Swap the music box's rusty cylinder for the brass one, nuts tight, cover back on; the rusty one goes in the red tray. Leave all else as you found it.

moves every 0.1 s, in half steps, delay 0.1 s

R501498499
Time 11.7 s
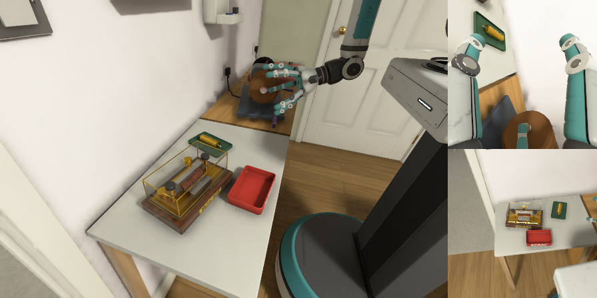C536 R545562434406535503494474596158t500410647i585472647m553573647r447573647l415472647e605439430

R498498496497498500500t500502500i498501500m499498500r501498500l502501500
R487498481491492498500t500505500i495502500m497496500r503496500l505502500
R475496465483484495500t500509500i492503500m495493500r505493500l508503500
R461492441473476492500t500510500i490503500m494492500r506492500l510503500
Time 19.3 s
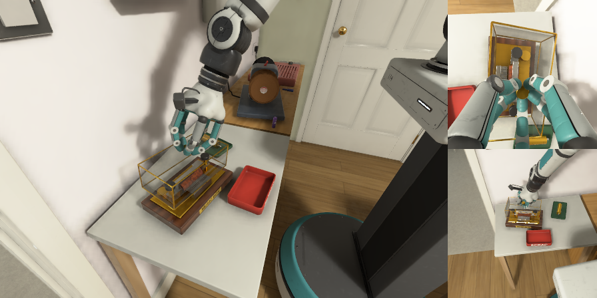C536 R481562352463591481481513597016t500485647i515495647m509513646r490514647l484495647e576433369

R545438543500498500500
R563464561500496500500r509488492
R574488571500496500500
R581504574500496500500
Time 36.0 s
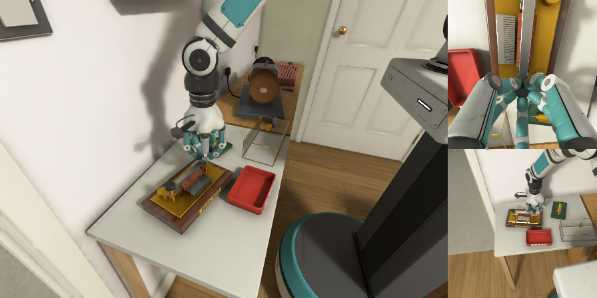C536 R489583365500600500468500595018t500483646i516495646m510514646r490514646l484495647e562448369

R503498500500394500500
R503498500500394500500
R503498500500394500500
R503498500500394500500
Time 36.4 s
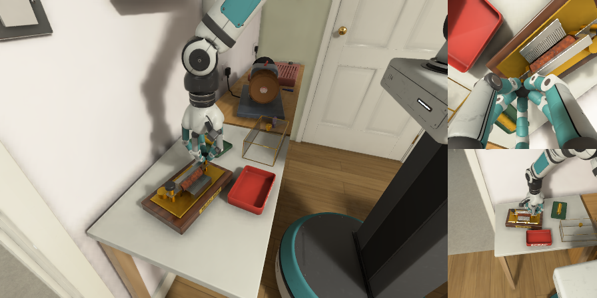C536 R489583365500600500410500544018t500483646i516495646m510514646r490514646l484495647e562448369

R503498500500396500500
R503498500499396499500
R503498500499394499500
R503498500500394500500
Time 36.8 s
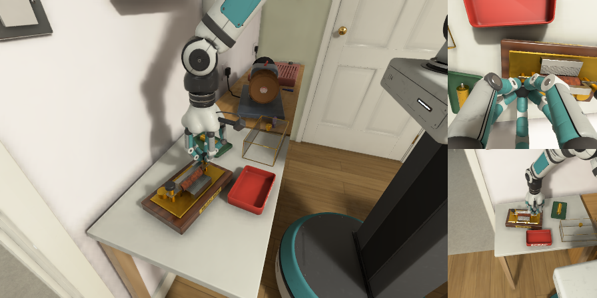C536 R489583365501600500406501467018t500483646i516495646m510514646r490514646l484495647e561448369

R503498500500394500500
R503498500500394500500
R503498500500394500500
R504498501500396500500
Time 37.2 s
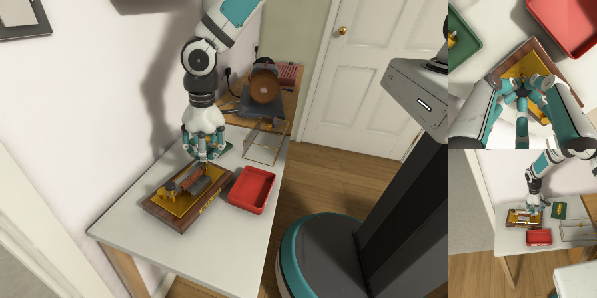C536 R489583365500600500458501409018t500483646i516495646m510514646r490513646l484495647e561448369

R504498501500396500500m494489493r509490493l513506493
R503498500500394500500
R503498500500394500500
R503498503499394499500
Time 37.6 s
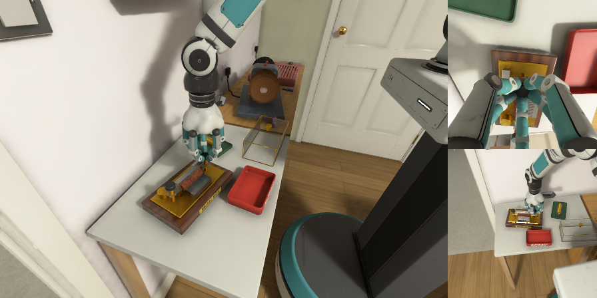C536 R489583365500600501535501406018t500483646i517495646m510514646r490514646l484495647e562448369

R503498503499394499500t500508496i487503493m494490494r508491494l512505493
R503498503500394500500t500503498i494501497m497495497r504496497l506502497
R504498501500396500500t500499500i501500500m500500499r499500500l500499500
R503498500500422500500m500501500l499500500
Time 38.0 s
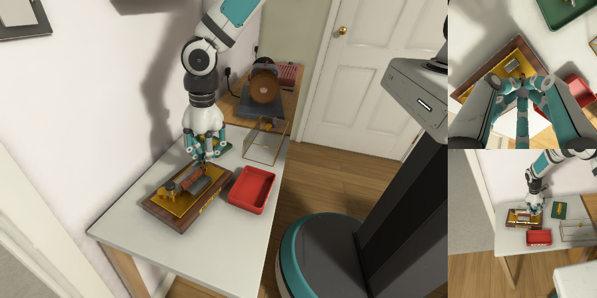C536 R489583365500600501592500460019t500482646i517495647m510514646r490514646l484495647e562448369

R501498501499464501500m501501500r500501500l499500500
Rt500499500i500499500r500501500
Rt500498500i501499500m502501500r499502500l498500500
Rt500495500i504498500m503503500r498504500l496499500
